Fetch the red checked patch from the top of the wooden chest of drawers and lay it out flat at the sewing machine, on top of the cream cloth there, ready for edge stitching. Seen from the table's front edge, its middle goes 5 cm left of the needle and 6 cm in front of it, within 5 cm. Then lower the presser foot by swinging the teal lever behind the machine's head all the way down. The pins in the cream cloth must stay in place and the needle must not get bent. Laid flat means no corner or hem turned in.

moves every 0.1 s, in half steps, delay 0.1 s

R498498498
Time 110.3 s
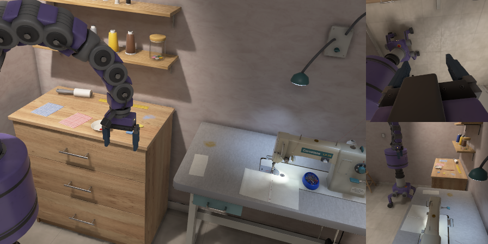C529 R459665495500600500598500483094e422558475

R489500509500504500500
R477502527500510500493
R463508547500520500500
R454512566500528500494
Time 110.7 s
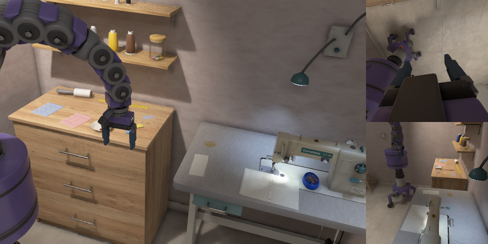C529 R454667500499600500597501475087e421557480

R444516582502532500500
R433518591502536500495
R429520595500538500500
R428520600500540500494
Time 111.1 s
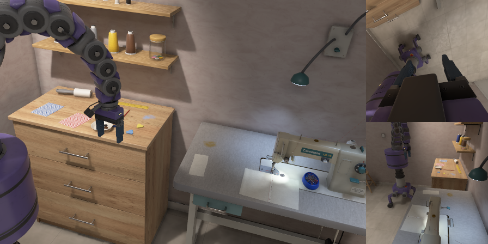C529 R441671520500600499586500450076e414557500

R428520600502540500500
R427520598504540500494
R427520598502540502500
R427520598502540502494
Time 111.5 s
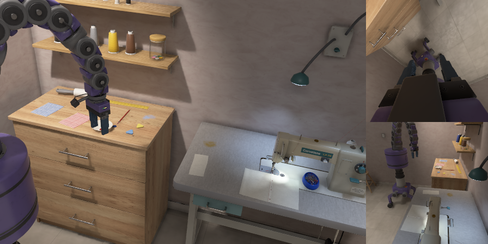C529 R426676541500600499567499426064e403560522

R428520600502538502500
R425520598502538502495
R425520598502540500500
R427518598502540500494
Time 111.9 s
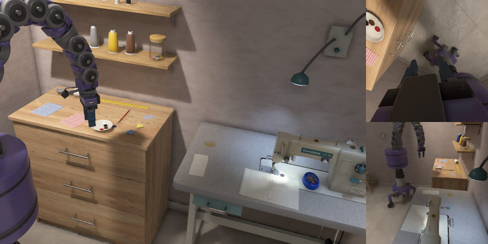C529 R410681563500600499542499409053e389565542

R428516600502540502500
R426516600502540502494
R428514600502540502500
R430512599502538500494
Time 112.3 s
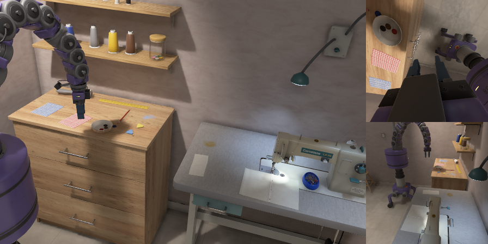C529 R395685585500600499512499401041e373573558

R429514597502538500500
R427518598502540502495
R429520597502540502500
R431524597502540502495
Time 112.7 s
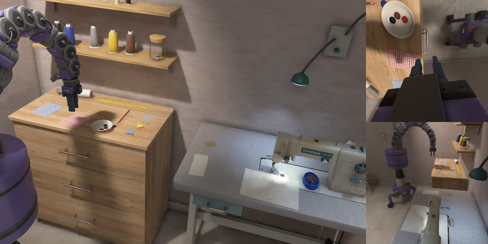C529 R379690607501600499482499402030e362583569

R436524589502538502500
R446522581504532501500
R458516564504526500500
R470512548502520500500
